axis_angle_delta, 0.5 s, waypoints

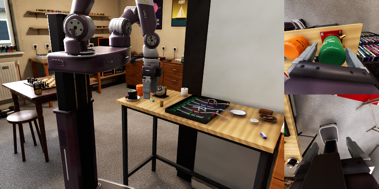R 335 -98 217, 0 0 -100, 0 -100 0, 94. L 126 623 80, 0 -1 -100, 59 81 0, 90. Base. Camera 590 -926 486, -32 90 -31, 94 34 1

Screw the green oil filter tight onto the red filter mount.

right position: 0.0 0.0 0.0; rotation: 0.95 0.30 -0.05 0.1
left position: 0.0 0.0 0.1; rotation: 0.00 0.01 1.00 58.3
base: 0.0 0.0 0.0
